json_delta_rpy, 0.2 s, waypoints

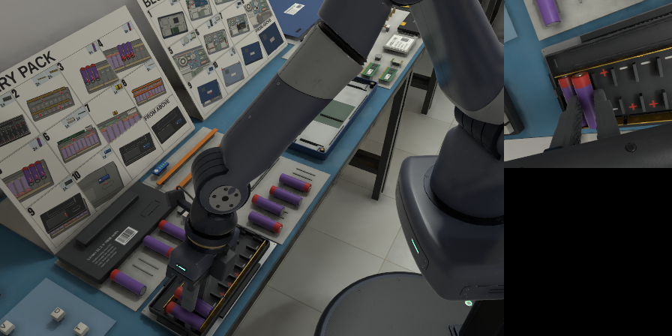R 545 171 36, 23 15 -96, -53 -81 -26, 17. Camera 464 591 687, -2 -74 -68, -100 4 -1

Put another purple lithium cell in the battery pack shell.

{"arm": {"position": {"x": -0.2, "y": -0.3, "z": -2.8}, "grip": 0.00}}
